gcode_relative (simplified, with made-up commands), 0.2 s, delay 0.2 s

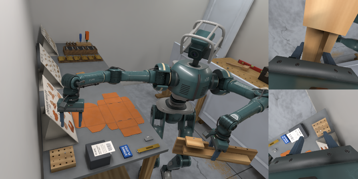R 421 -702 276, 20 1 -98, 8 -100 0, 66. L 489 10 180, 0 -1 -100, -99 16 0, 58. Base. Camera 1077 -546 889, -84 14 -52, 8 99 14

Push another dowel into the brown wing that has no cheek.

T1 G91 G1 X-1.0 Y-0.9 Z-20.7 A0.1 B0.2 C-1.2 S27.7
T2 G91 G1 X0.0 Y0.0 Z0.0 A0.0 B0.0 C0.0 S17.8
